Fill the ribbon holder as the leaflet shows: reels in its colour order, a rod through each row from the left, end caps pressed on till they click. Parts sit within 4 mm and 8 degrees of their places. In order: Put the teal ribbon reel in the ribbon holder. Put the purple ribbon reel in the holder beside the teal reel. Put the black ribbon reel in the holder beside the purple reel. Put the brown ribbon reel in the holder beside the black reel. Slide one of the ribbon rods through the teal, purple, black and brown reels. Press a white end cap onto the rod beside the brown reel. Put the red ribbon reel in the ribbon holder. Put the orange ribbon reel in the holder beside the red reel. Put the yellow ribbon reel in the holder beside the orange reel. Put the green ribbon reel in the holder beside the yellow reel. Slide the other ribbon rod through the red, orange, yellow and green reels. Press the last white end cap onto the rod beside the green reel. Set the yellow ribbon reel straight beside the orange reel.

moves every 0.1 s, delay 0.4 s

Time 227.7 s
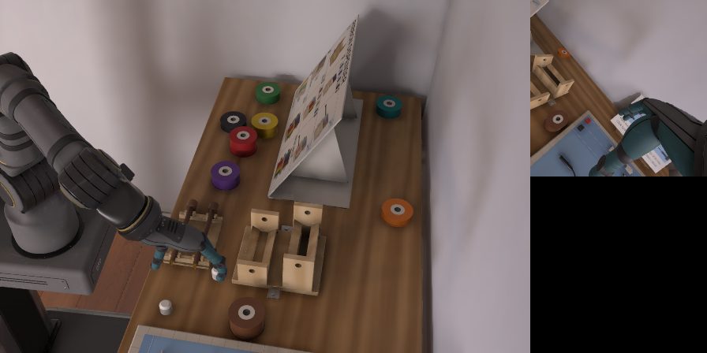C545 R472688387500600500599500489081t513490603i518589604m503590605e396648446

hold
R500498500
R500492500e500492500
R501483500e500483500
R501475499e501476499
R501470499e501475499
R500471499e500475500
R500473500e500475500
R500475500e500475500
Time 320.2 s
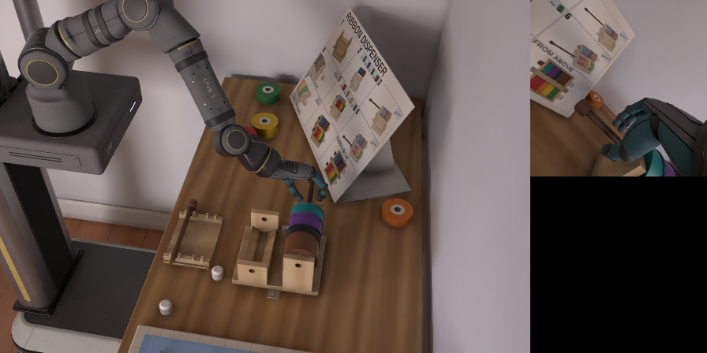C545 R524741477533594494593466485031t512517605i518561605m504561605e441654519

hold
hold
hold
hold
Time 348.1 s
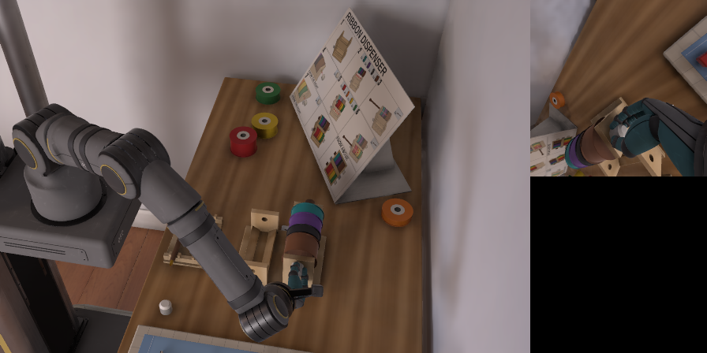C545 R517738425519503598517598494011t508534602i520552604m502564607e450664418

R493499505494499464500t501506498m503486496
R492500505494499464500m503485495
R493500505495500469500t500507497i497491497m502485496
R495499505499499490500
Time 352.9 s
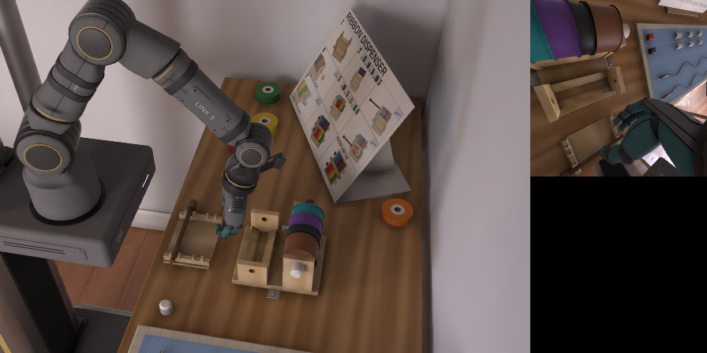C545 R480733455460576552498556417037t513515604i518564605m503564606e438631460

hold
hold
R500499499500500500500
hold
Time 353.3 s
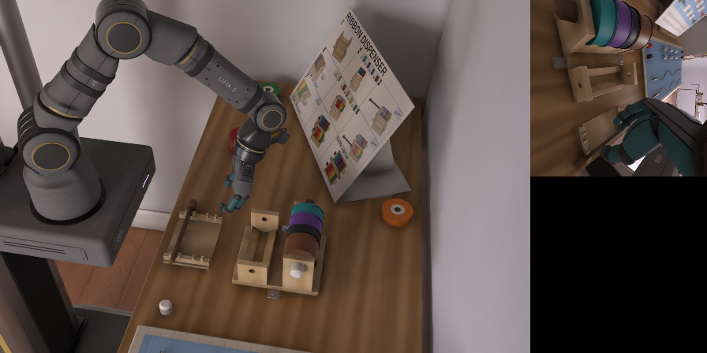C545 R480736471449580532502538407037t513515604i518564605m503564606e442636470

hold
hold
B502507500
B504520500
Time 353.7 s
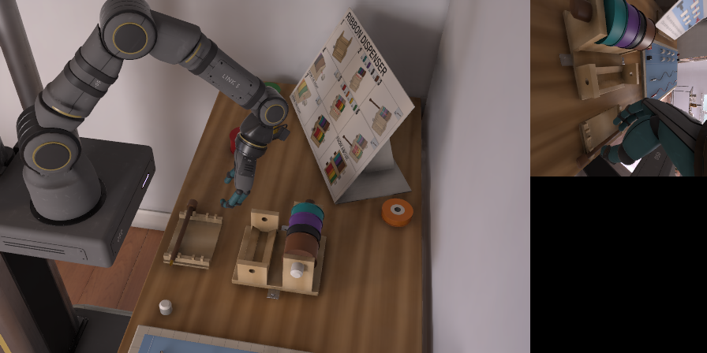C545 R481736473447580529503536407037t513515604i518564605m503564606e443637472

B507535500
B509547500
B510556500
R500500500 B511561500
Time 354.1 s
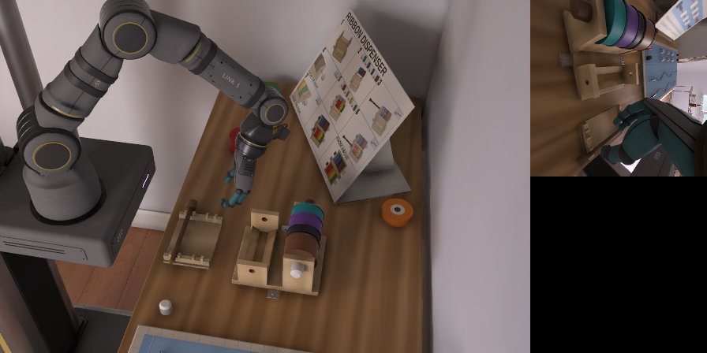C545 R481736473447580529503536407037t513515604i518564605m503564606e444637473

B512562500
B511558500
B510551500
B508541500
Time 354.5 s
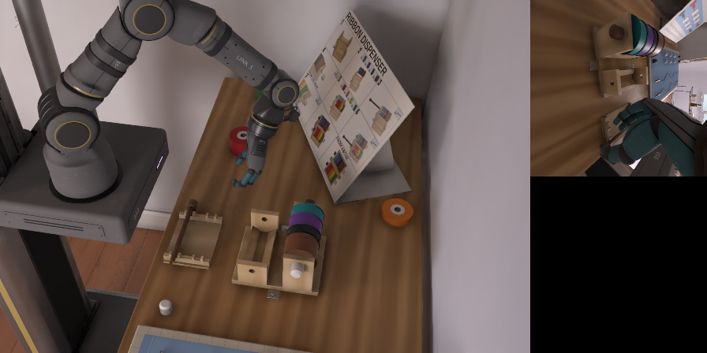C545 R487736491447580529503536407037t513515604i518564605m503564606e450637490

B506528500
B502513500
hold
hold
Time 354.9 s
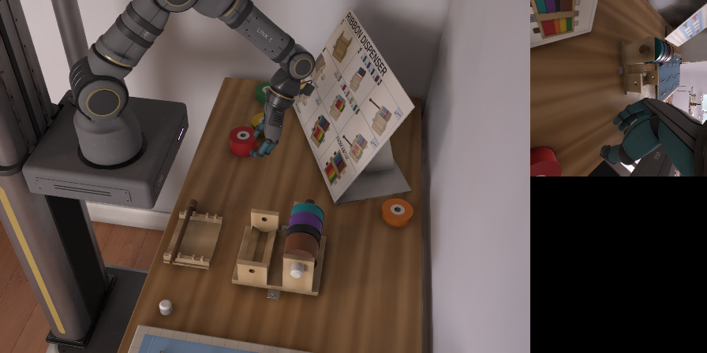C545 R496736514447580529503536407037t513515604i518564605m503564606e459637513

hold
hold
hold
hold
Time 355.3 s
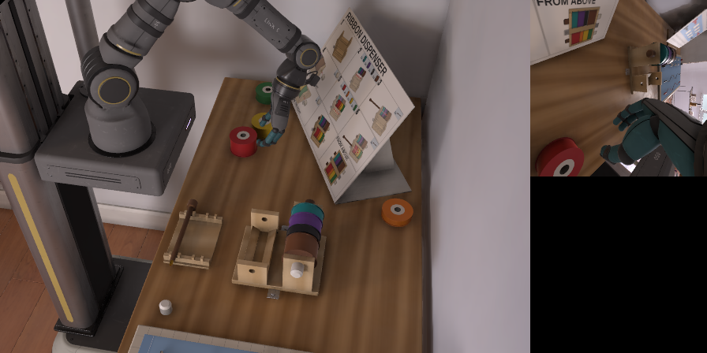C545 R499736521447580529503536407037t513515604i518564605m503564606e461637520

R495504508495498502500t500497500i500502500m501502499
R490509517490495505500t500492500i500508500m501508499
R485514527485492508500t500487500i500513500m500513500
R483515530483492509500t500483500i500516500m500516500
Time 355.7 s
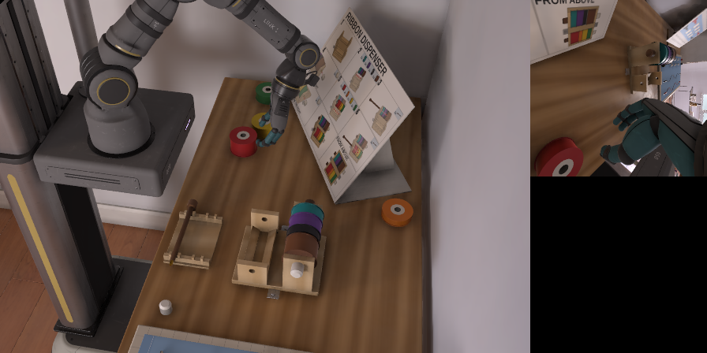C545 R499736521447580529503536407037t513515604i518564605m503564606e461637520

R482517532482491509500t500483499i500516499m500517500
R482516532483491509500t500488499
R484515527485492508500i500506499
R488511520488495506500
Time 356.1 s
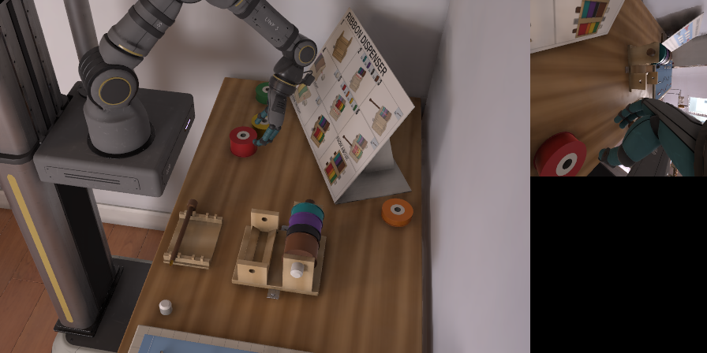C545 R495739526442579518506526404051t513508604i518571605m504571605e463640525

R493506511493497504500
R497502504
hold
hold
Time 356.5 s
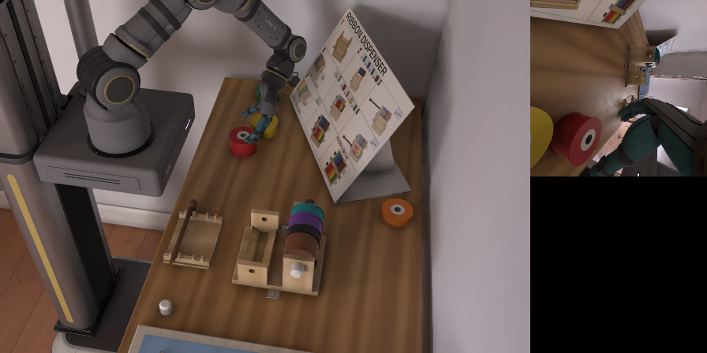C545 R489744537433574494515505401081t512491604i518587605m504588605e465651537

R501509499
R501517499501500499500
R501524499
R501524499
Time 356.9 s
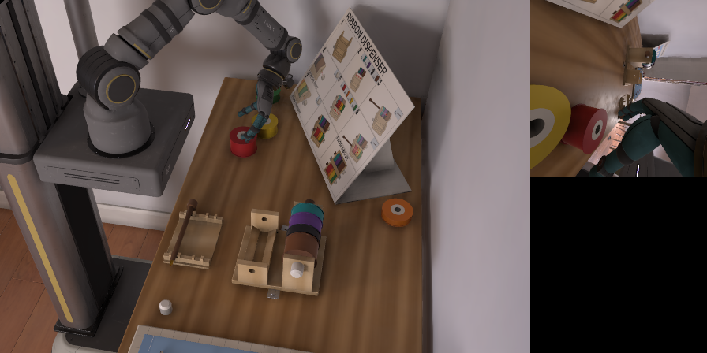C545 R487746539430571487518500402081t512491604i518588604m504588605e466656541

R501522499
R501518499
R500512499
hold
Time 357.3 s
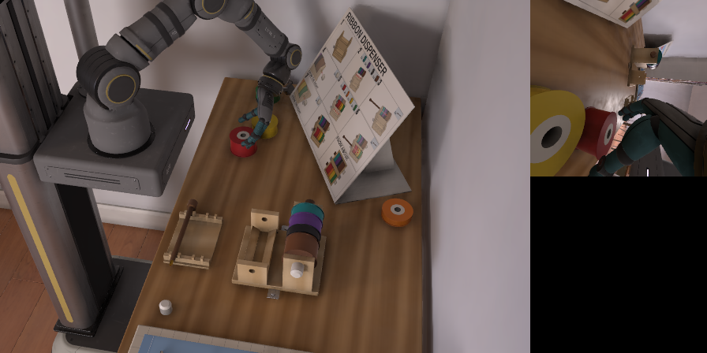C545 R487752539431571488518500402081t512491604i518588604m504588605e467659542

hold
hold
Rt500506501i500494501m500497500
R500499499t500511501i500488501m500491500
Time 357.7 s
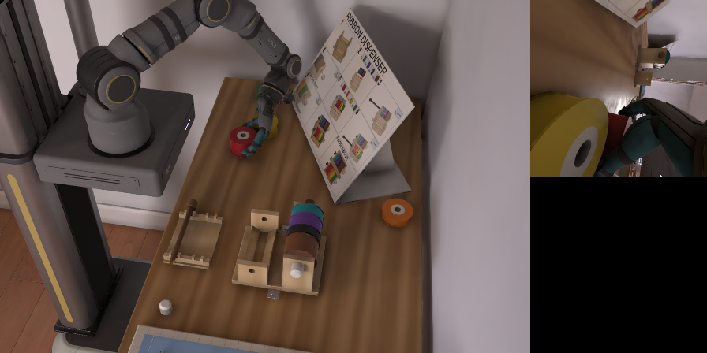C545 R487759539431571488518500402081t512491604i518588604m504588605e469664543

Rt500514501i500486501m500488500
Rt500511500i500490500m500488500
Rt500506500i499496500m500499500
Rt501524500i499485500m500496500
Rt502541494i499474498m500490499
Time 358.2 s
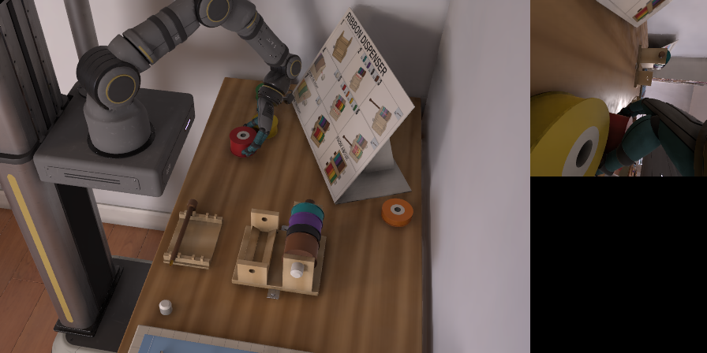C545 R487759539431571488518500402070t513499605i518579605m504582605e469664543

Rt503546491i499470497m500486499
R500497498t503545489i499467495m500483498
R503484495502500499500t504545489
R506470489503498497500
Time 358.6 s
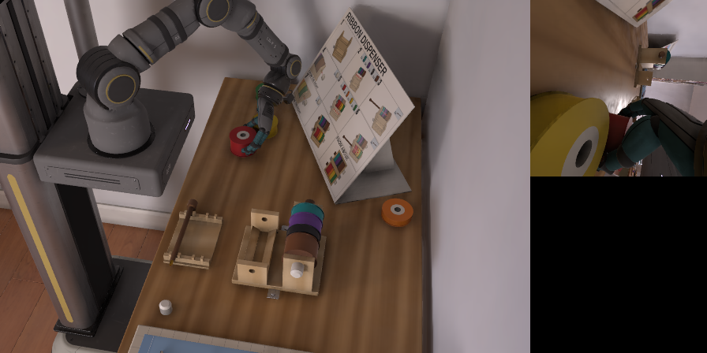C545 R487759539431571488518500402064t513502605i518578605m504578605e469664543

R514462477507495493500
R521462466510492489500
R526464458513490487500
R527466457513489486500
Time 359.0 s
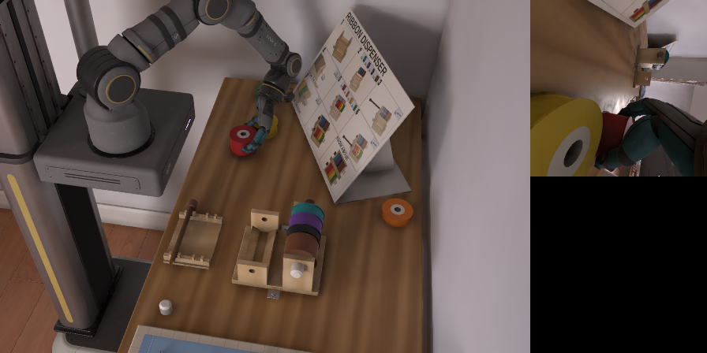C545 R488755539431572489518501402062t513503605i518577605m503578605e468663542

R528468458513489486500
R528469460513489486500
R529470462513489486500
R529471464512489485500
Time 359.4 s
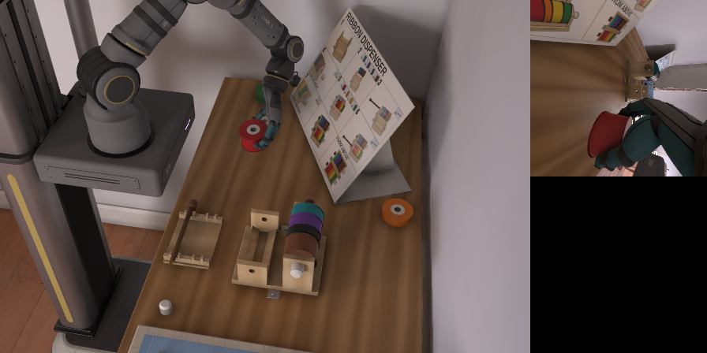C545 R496742527443582493529511405062t513503605i518577605m503578605e463646534

R529472465512489485500
R528473464512489485500
R526473463512489486500
R523473461512488485500
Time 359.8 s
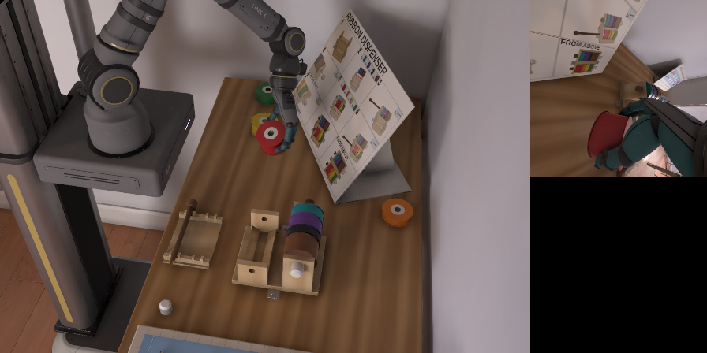C545 R507731512459591500544520413062t513503605i518577605m503578605e455633522

R520472460511488485500
R516472458511488485500
R511473459511488485500
R506474461511487485500
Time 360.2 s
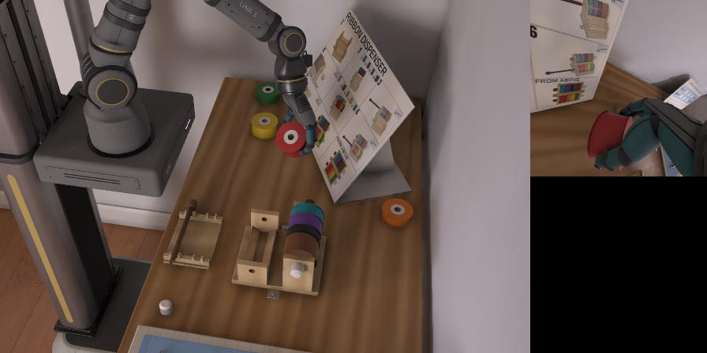C545 R518722500476596511560523424062t513503605i518577605m503578605e447626512

R499477466510487485500
R492480470510487485500
R483484476509487484500
R477488481509487484500
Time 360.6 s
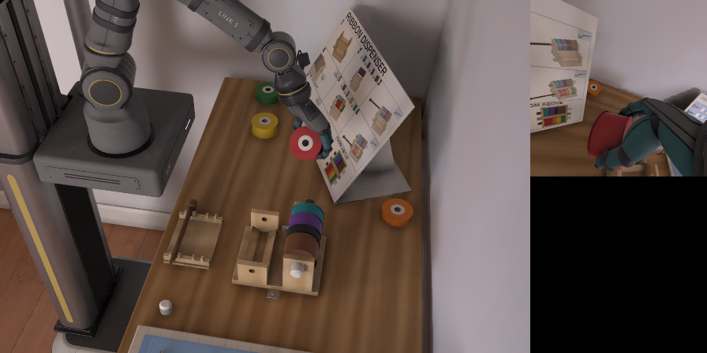C545 R524712485492597522575521438062t513503605i518577605m503578605e440623504

R473495485509487484500
R473502485510487484500
R474513484509488483500
R475523483509488482500
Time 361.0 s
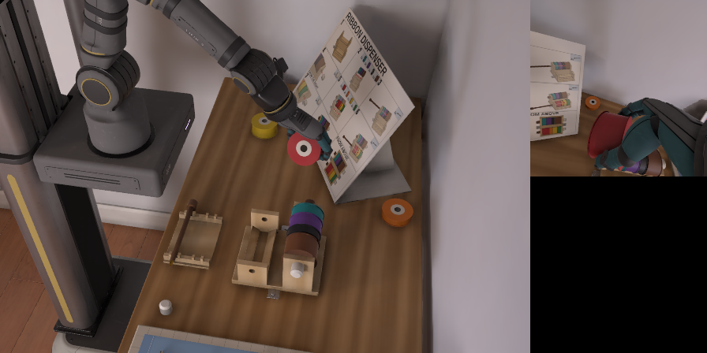C545 R520705475506594534588512453062t513503605i518577605m503578605e433621500

R477535482509489482500
R478544480508490482500
R479551480508490482500
R479553480508491482500
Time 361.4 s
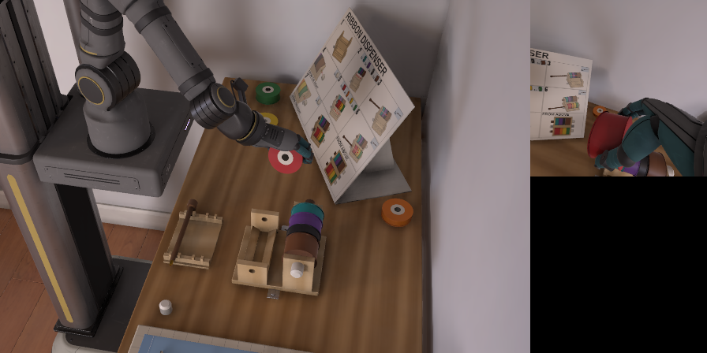C545 R510706470518586547595497468062t513503605i518577605m503578605e430621498

R483547484507492485500
R486536488505494488500
R492521494
R497509497501499497500
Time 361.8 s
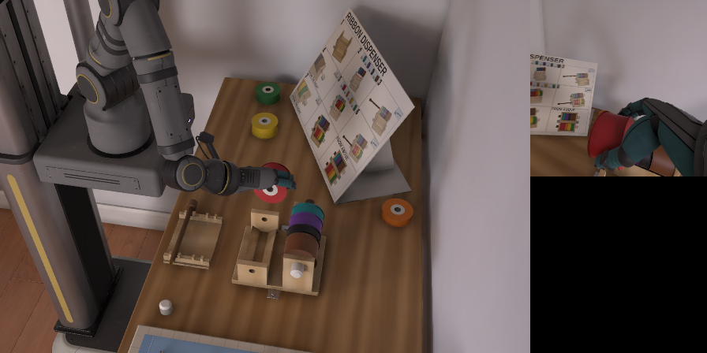C545 R502722464530575559595478480062t513503605i518577605m503578605e443628482

R500501500
hold
hold
hold
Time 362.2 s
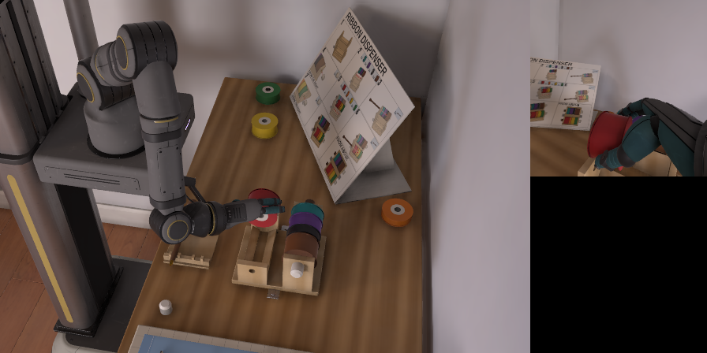C545 R498734460536567566593466484062t513503605i518577605m503578605e451643465

hold
R501500500
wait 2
R501499500
hold
Rt502545489i498467495m502484498
hold
